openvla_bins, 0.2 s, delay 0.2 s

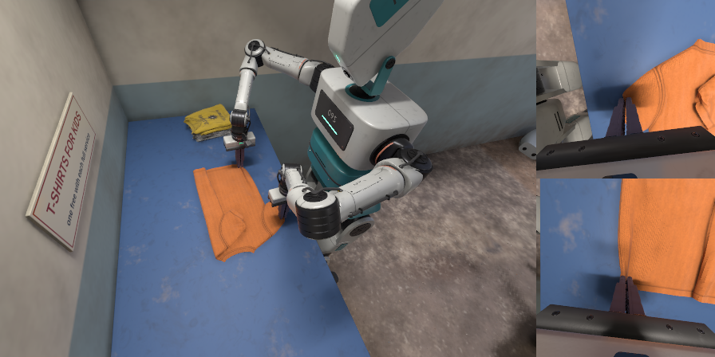R -133 -66 1159, -7 65 75, -93 22 -29, 3. L 58 148 995, -7 64 76, -93 23 -28, 5. Base. Camera 858, 8 -65 -76

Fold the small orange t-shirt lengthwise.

128 128 128 128 128 128 11 128 128 128 128 128 128 11 128 128 128
